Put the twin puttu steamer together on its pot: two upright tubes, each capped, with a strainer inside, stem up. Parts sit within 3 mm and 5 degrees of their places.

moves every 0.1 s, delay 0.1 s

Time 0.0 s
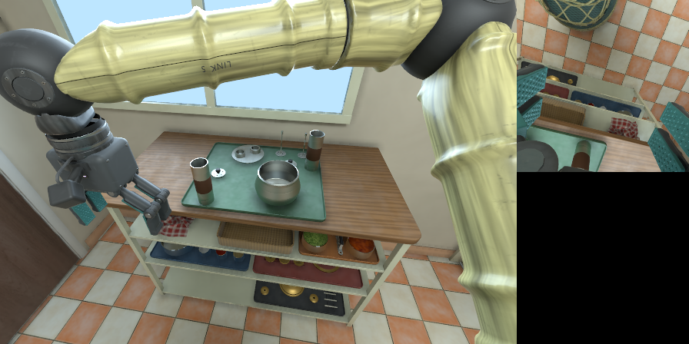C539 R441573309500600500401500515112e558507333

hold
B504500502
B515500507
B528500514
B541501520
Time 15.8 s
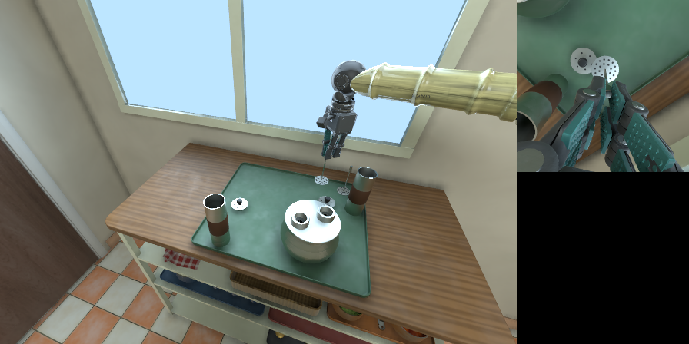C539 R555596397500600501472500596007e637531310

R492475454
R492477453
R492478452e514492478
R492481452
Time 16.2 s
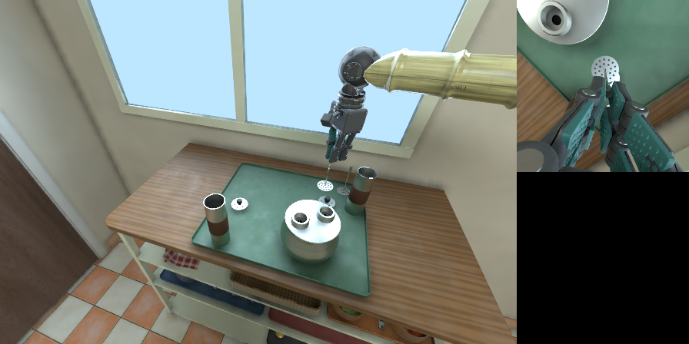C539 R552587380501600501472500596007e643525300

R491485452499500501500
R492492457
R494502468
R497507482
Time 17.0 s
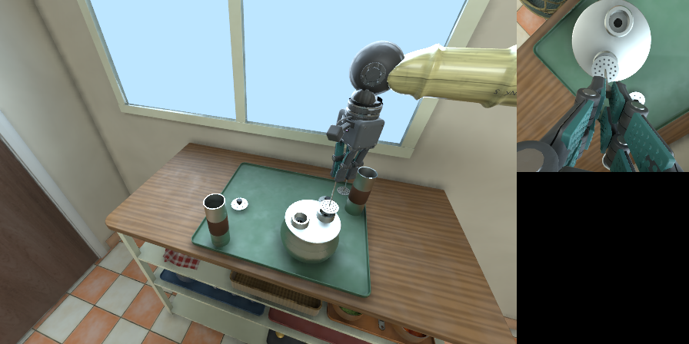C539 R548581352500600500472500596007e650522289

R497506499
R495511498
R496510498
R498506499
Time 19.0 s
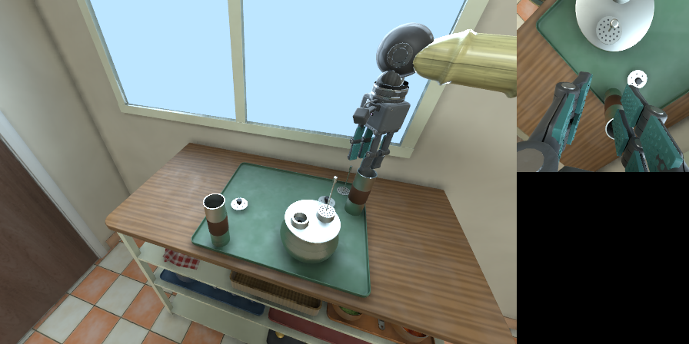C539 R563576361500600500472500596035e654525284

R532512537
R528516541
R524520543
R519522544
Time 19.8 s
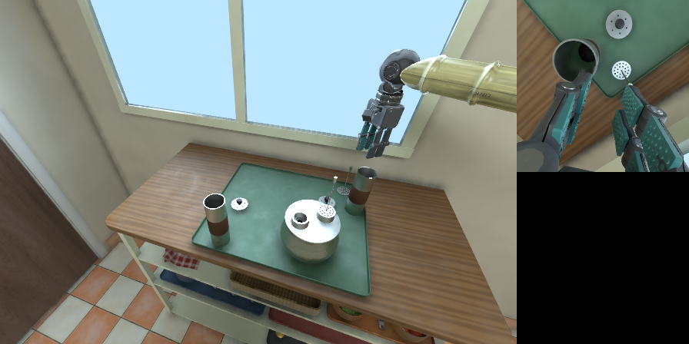C539 R583593397500600499472501596035e651535296

R499536528
R498531516
R498521507
hold
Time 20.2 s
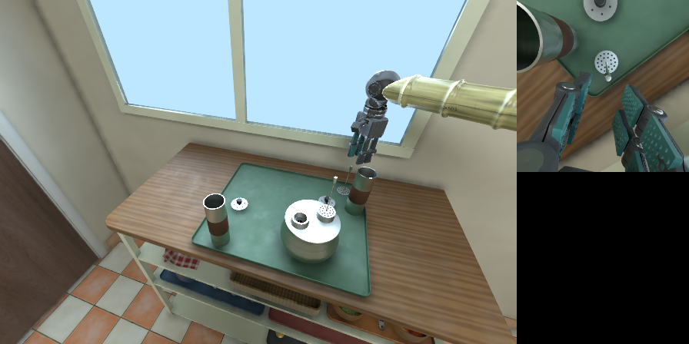C539 R583607407500600499472501596035e646540305

hold
R499500500
hold
hold
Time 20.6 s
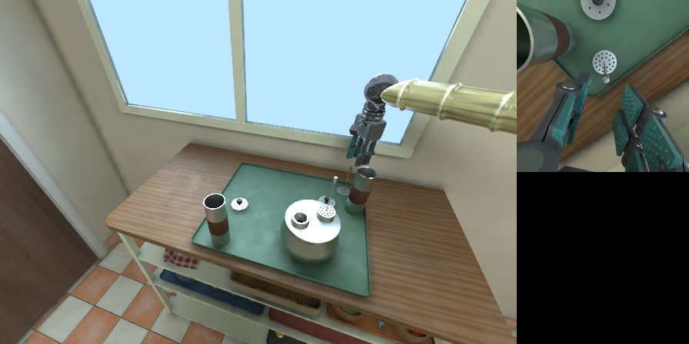C539 R583608408500600500472500596035e646541305

R498509498
R497518497
R499523498
R500520500
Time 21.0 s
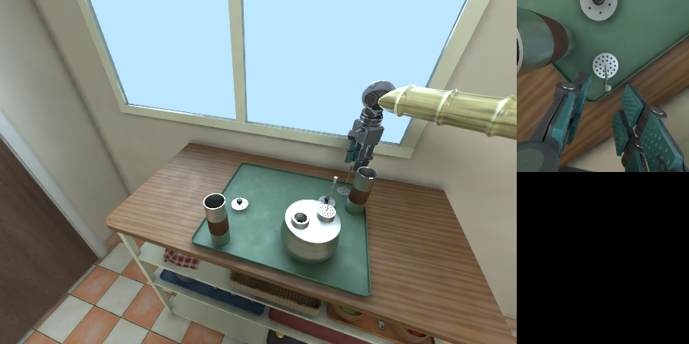C539 R582613407500600500472500596035e646543306

R500512500
hold
hold
R499500500500500500464
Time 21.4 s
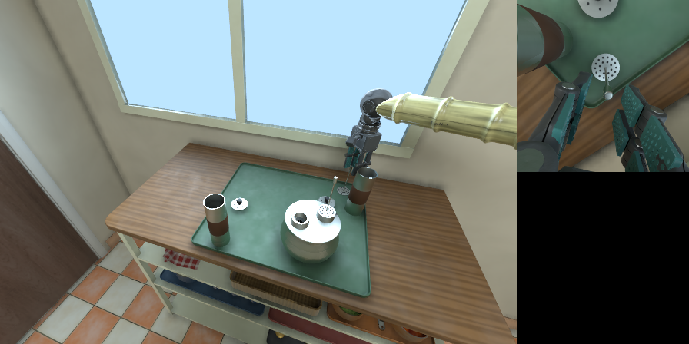C539 R583618407500600500472500596035e647545306

hold
hold
hold
R499497499
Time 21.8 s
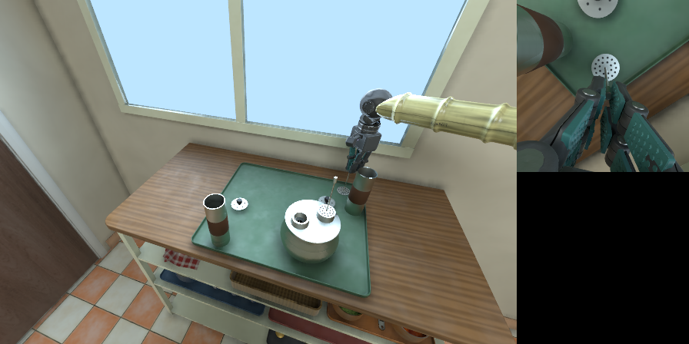C539 R582618407500600500472500596007e647545306

R499487499
R496476499
R485468495
R472464491
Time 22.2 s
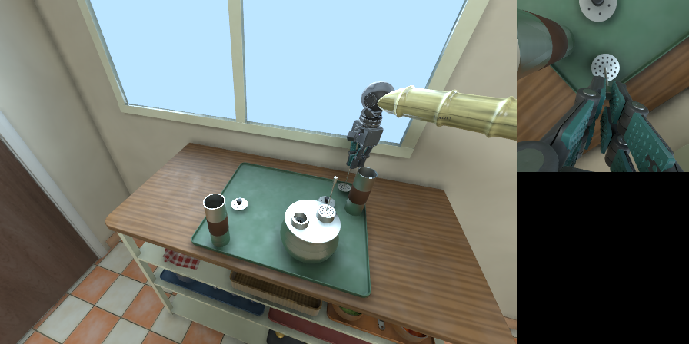C539 R581611406500600500472500596007e646543306

R464467487e491485503
R460471483
R460475480
R460476477
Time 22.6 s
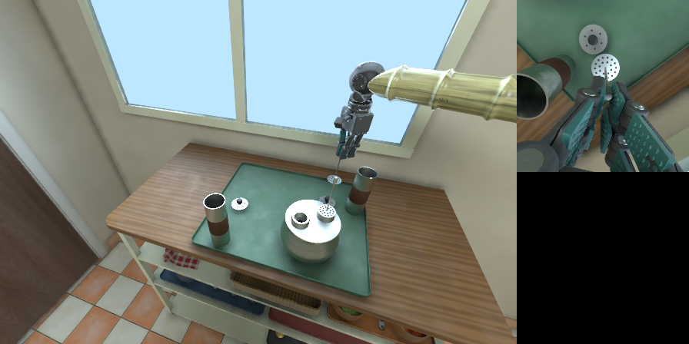C539 R566597400501600500472500596007e642535307

R461478473
R462479471
R464480468
R467482465
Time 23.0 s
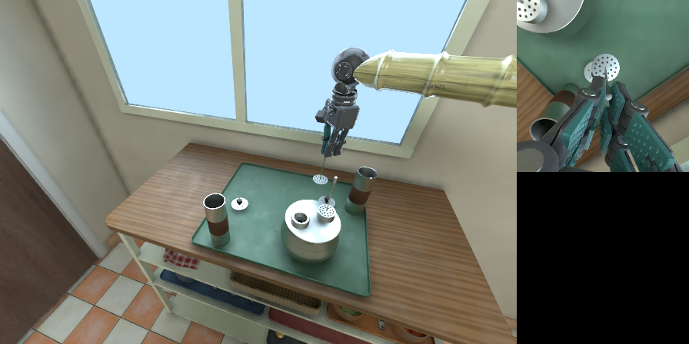C539 R549588388501600500472500596007e638528307

R470484462
R473485459
R476487456499500501500e502491492
R478489454
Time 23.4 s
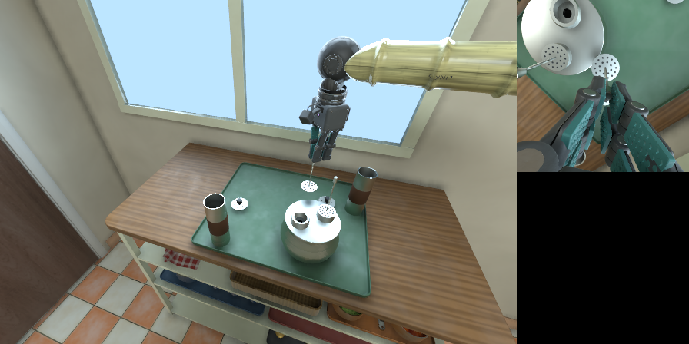C539 R536581371501600501472500596007e636521304

R482494454
R485497455
R490503464
R494509476
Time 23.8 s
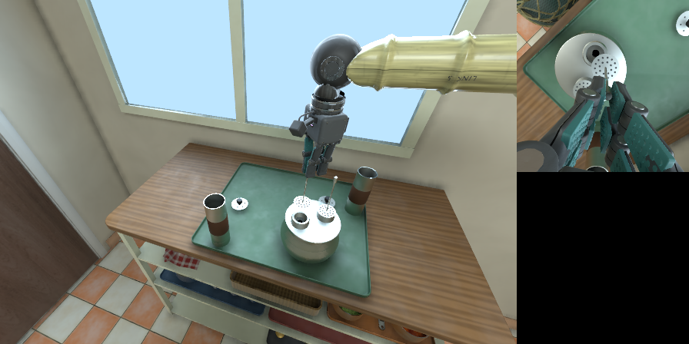C539 R529579351500600501472500596007e638516300

R498508489
hold
R500499499
hold
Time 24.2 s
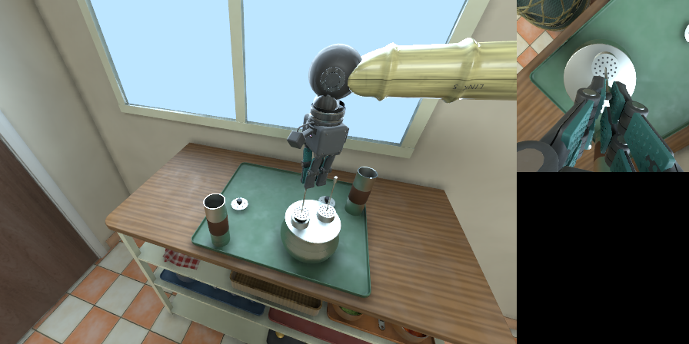C539 R528581347500600500472500596007e639516299

R499501500
R499506500
R499510500
R500509500
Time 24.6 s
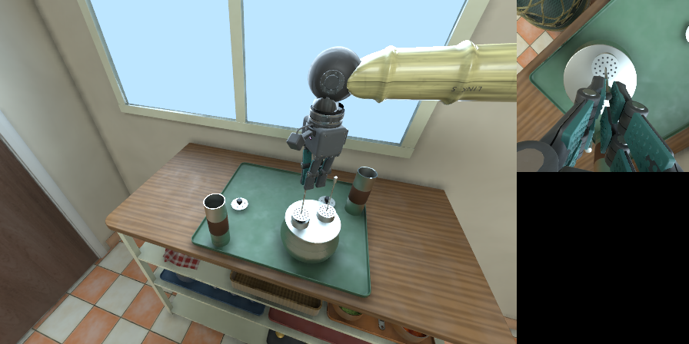C539 R528582347500600500472500596007e639517299

R500506500
R499503499
R499501499
hold
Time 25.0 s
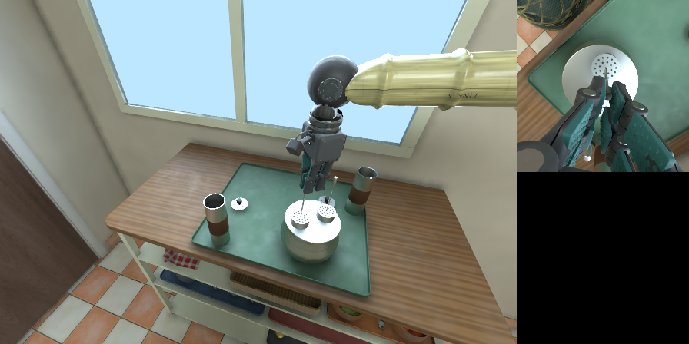C539 R528585347500600500472500596007e639518300

hold
R500500500500500500540
R499500500501500500540
R499500500500500500540
R500499500500500500540
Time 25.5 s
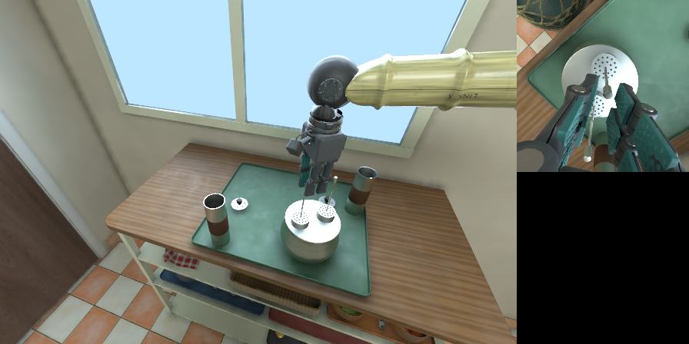C539 R528586347500600500472500596033e639518300

R500500500500500500533
hold
R499500500
hold
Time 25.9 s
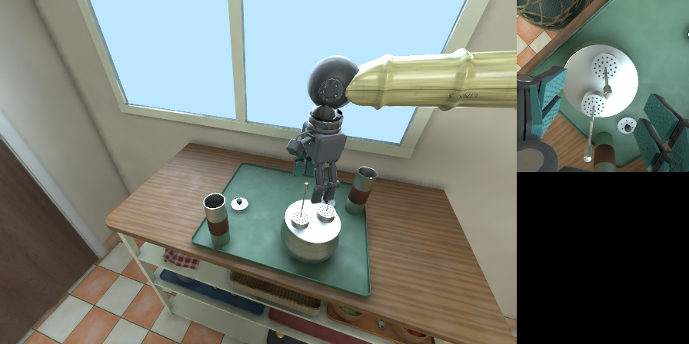C539 R528585347500600500472500596084e639518300

R498494500
R495483500
R482481501
R463490503e471489521
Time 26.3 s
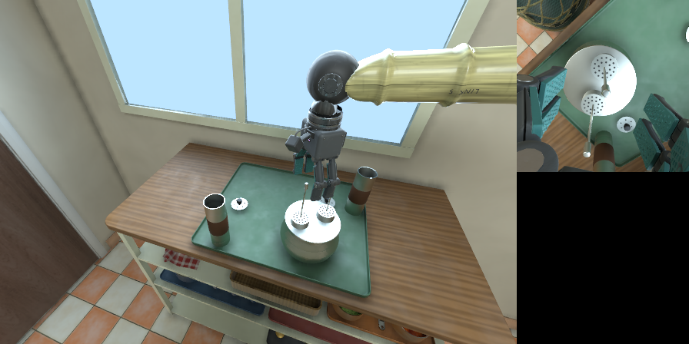C539 R527582347500600500472500596084e638516299

R449500505e461490531
R445506505
R447508504
R447510503
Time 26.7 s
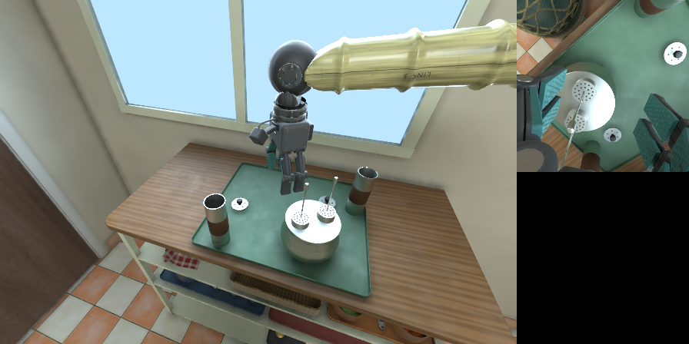C539 R508581348500600500472500596084e622511311

R447512504
R447515504
R448518504
R451520504
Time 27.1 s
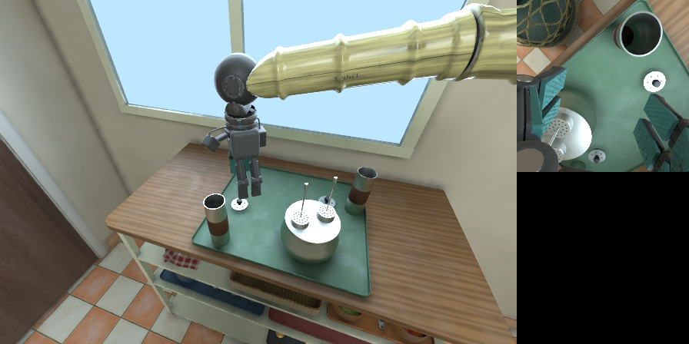C539 R485586350501600499472501596084e600509323

R460522503
R473523502
R486517501
R495508500
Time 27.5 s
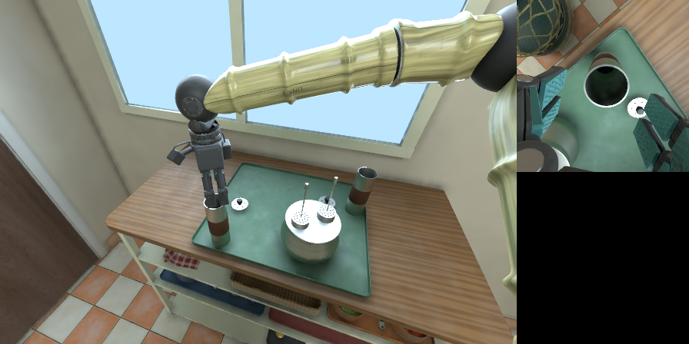C539 R468595351501600499472501596084e583511331

hold
hold
hold
R501511500
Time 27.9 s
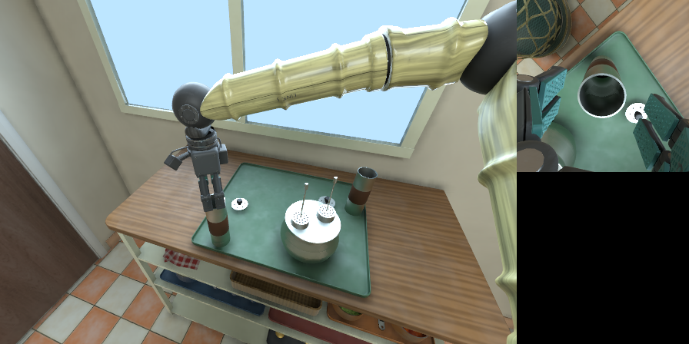C539 R466597351500600500472500596084e582512332

R502522500
R502527500
R501524500
R500515500
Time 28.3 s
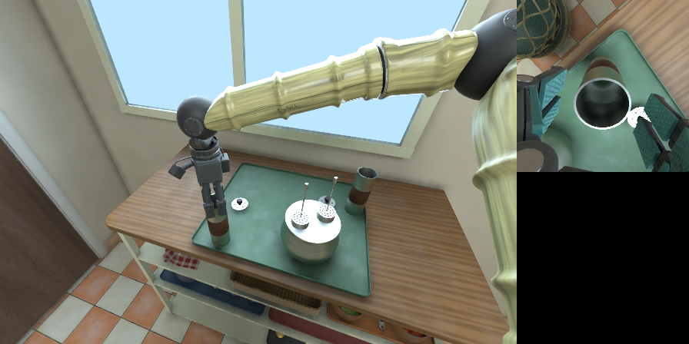C539 R467605351500600500472500596084e582515334

hold
hold
R500499499
R499499499500500501460
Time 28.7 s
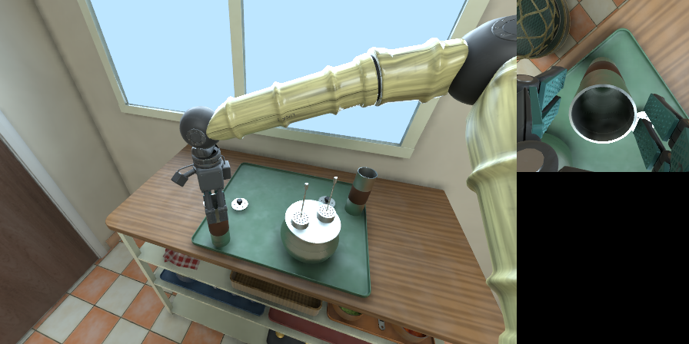C539 R467609351500600500472500596084e581517335

R499500500500500500460
R500500500500500500460
R500500500500500500460
R500498500500500500490
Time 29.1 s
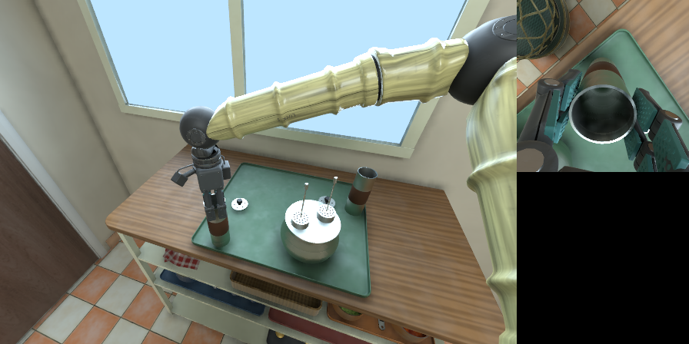C539 R467609351500600500472500596056e582517335

R501488500500500500490
R502475501500500500490
R508464505
R515457509
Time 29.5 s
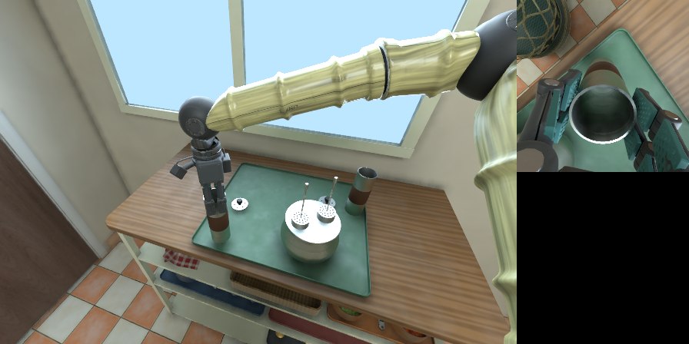C539 R468602352500600500472500596056e583515333

R523456513
R528459514
R532461514
R534463514
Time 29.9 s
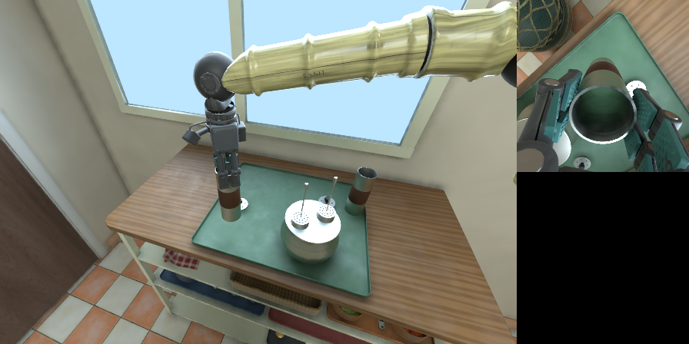C539 R478584357499600500472500596056e592509327

R535465512
R536466510
R538466508
R540468505
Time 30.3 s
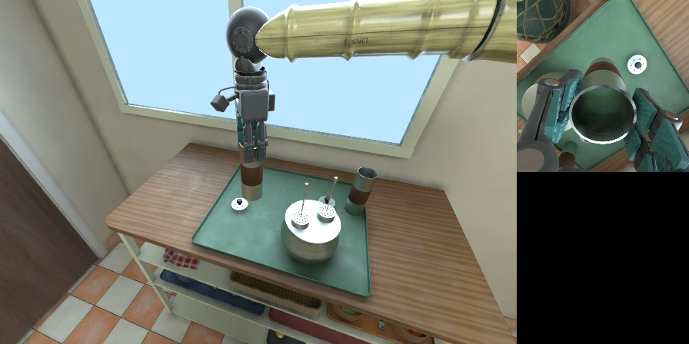C539 R494568362499600500472500596056e605507319

R541469502
R542469500
R542471496e529501478
R542472493
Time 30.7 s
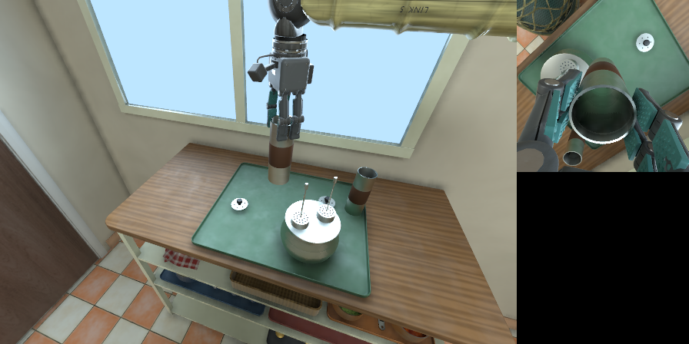C539 R512555363499600500472500596056e618505309

R542474489
R542476486
R542479482
R540485480
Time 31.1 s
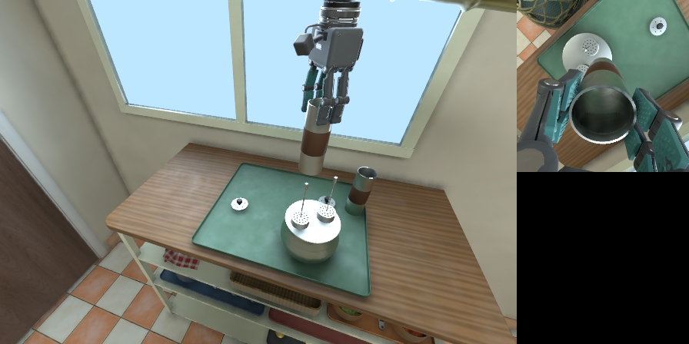C539 R531544358499600500472499596056e631506298

R532494483
R521501488
R509504494
hold
